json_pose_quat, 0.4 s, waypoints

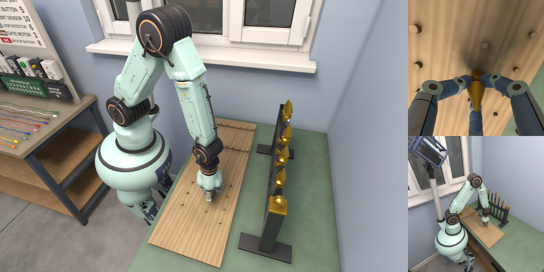R 320 -95 45, 0 0 -100, 95 -30 0, 13, tips 0 -15 146, 13 7 146, -12 6 146. Base. Camera 488 -555 787, -27 70 -67, 95 32 -5
{"arm": {"position": [0.320, -0.095, 0.045], "rotation": [0.000, -0.807, -0.591, 0.002], "gripper": 0.013, "thumb": [0.000, -0.015, 0.146], "index": [0.013, 0.007, 0.146], "middle": [-0.012, 0.006, 0.146]}, "base": [0.000, 0.000, 0.000]}

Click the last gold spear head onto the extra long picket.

{"arm": {"position": [0.320, -0.095, 0.050], "gripper": 0.000, "thumb": [0.000, -0.004, 0.141], "index": [-0.002, -0.001, 0.138], "middle": [0.004, -0.002, 0.138]}}
